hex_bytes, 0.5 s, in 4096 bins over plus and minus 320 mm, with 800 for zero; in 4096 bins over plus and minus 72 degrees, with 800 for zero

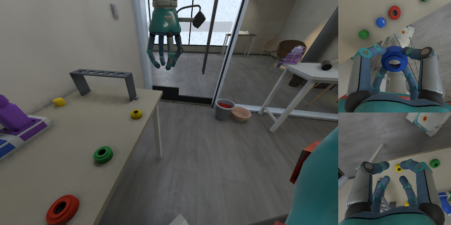R -11 97 372, -1 100 1, -94 -1 -34, 33, tips 0 -23 123, 23 0 123, 0 23 123, -23 0 123. L -175 90 15, -1 100 -1, -9 1 100, 45, tips 0 29 122, 29 0 123, 0 -30 123, -30 0 123. Base. Head -36 38. Camera 341, 0 62 79, 100 0 0

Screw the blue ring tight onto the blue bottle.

7F7807803800800800BDD800800800800800800800800800800800800804800803800800800C278008008008008008008008008008008008008BB8017DC800800
